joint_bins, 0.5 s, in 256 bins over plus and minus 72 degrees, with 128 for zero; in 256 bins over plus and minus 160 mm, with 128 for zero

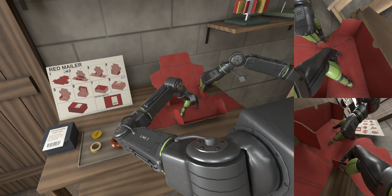R joints 71 44 -67 96 88 -61 -48, 539 -120 912, 35 -1 -93, 5 100 1, 0, tips 14 40 123, 19 52 124, 7 45 63, -10 43 56, -22 42 51. L joints 60 28 -63 98 74 -68 -15, 468 6 853, 1 -1 -100, -26 96 -1, 69, tips 15 11 123, 15 -102 125, 7 -43 74, -10 -40 66, -21 -39 60. Torso joints 359. Base. Camera -64 351 1379, 80 -17 -57, -26 -96 -8

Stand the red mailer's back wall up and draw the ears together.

125 135 124 142 122 136 135 0 130 129 128 128 128 128 128 128 128 128 128 128 128 128 128 128 128 128 128 128 128 128 142 128 129 128 128 128 128 128 128 128 128 128 128 128 128 128 128 128 128 128
